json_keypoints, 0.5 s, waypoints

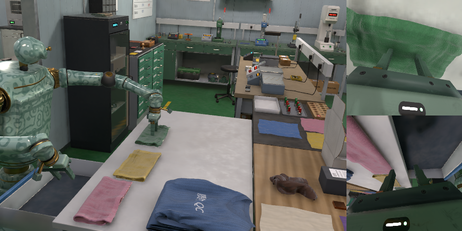R 477 -329 895, 15 50 -85, -98 -1 -18, 50. L 651 387 830, -1 -2 -100, 0 -100 2, 60. Base. Camera 1112 -1409 1599, -18 92 -34, 98 21 5
{"right": {"points": [459.4, -389.9, 997.0, 511.7, -329.0, 901.2, 443.1, -329.7, 888.7]}, "left": {"points": [651.5, 389.1, 950.0, 650.7, 347.5, 830.6, 650.6, 427.1, 829.4]}, "base": [0.0, 0.0, 0.000]}

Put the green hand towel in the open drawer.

{"right": {"points": [459.4, -389.9, 997.1, 511.8, -329.1, 901.2, 443.2, -329.8, 888.7]}, "left": {"points": [652.4, 388.3, 944.4, 651.2, 347.2, 824.9, 651.1, 426.8, 824.0]}, "base": [-0.2, 0.2, 0.000]}
